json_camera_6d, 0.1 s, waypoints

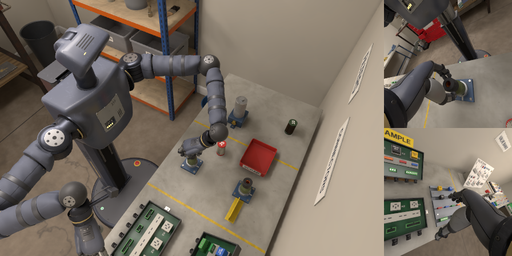R -278 374 845, 0 59 81, 35 76 -55, 96, tips 15 -12 123, 21 106 124, 4 106 125, -13 107 122, -28 104 102. L -1 114 1194, 0 59 81, 100 5 -3, 42, tips 15 -18 124, 24 -75 125, 6 -76 125, -10 -43 56, -22 -42 51. Base. Camera 1141, 0 -59 -81
{"right": {"position": [-0.278, 0.374, 0.845], "rotation": [0.938, -0.282, 0.203, 0.348, 0.759, -0.551], "gripper": 0.096, "thumb": [0.015, -0.012, 0.123], "index": [0.021, 0.106, 0.124], "middle": [0.004, 0.106, 0.125], "ring": [-0.013, 0.107, 0.122], "little": [-0.028, 0.104, 0.102]}, "left": {"position": [-0.001, 0.114, 1.194], "rotation": [0.058, -0.808, 0.586, 0.998, 0.048, -0.033], "gripper": 0.042, "thumb": [0.015, -0.018, 0.124], "index": [0.024, -0.075, 0.125], "middle": [0.006, -0.076, 0.125], "ring": [-0.010, -0.043, 0.056], "little": [-0.022, -0.042, 0.051]}, "base": [0.000, 0.000, 0.000]}

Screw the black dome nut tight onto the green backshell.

{"right": {"position": [-0.278, 0.372, 0.845], "rotation": [0.937, -0.283, 0.204, 0.348, 0.758, -0.552], "gripper": 0.096, "thumb": [0.015, -0.012, 0.123], "index": [0.021, 0.106, 0.124], "middle": [0.004, 0.106, 0.125], "ring": [-0.013, 0.107, 0.122], "little": [-0.028, 0.104, 0.102]}, "left": {"position": [0.000, 0.112, 1.194], "rotation": [-0.224, -0.789, 0.572, 0.975, -0.182, 0.131], "gripper": 0.043, "thumb": [0.016, -0.017, 0.124], "index": [0.024, -0.075, 0.125], "middle": [0.006, -0.075, 0.125], "ring": [-0.010, -0.041, 0.059], "little": [-0.022, -0.041, 0.054]}, "base": [0.000, 0.000, -0.001]}
